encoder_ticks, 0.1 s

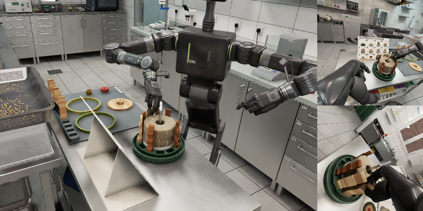R joints 74 48 -82 124 46 -59 23, 446 -94 164, 32 -12 -94, 57 81 9, 8, tips 15 34 125, 24 57 126, 6 58 126, -10 43 56, -22 42 51. L joints 82 75 -75 86 138 -71 -8, 431 317 292, -35 -62 -70, -87 49 0, 43, tips 15 -7 124, 15 -86 125, 6 -44 74, -10 -40 66, -22 -39 59. Torso joints 373. Base. Camera 1427 405 741, -81 -38 -45, -45 89 5
2892,2594,1116,3457,2566,1372,2311,8,15,34,125,24,57,126,6,58,126,-10,43,56,-22,42,51,2975,2902,1200,3032,3613,1237,1953,43,15,-7,124,15,-86,125,6,-44,74,-10,-40,66,-22,-39,59,373,0,0,2048

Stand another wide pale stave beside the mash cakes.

2920,2594,1136,3454,2599,1335,2326,15,15,30,125,25,63,126,6,63,126,-10,42,57,-21,41,52,2976,2902,1199,3032,3613,1236,1954,43,15,-7,124,15,-86,125,6,-44,74,-10,-40,66,-21,-39,59,374,0,0,2048
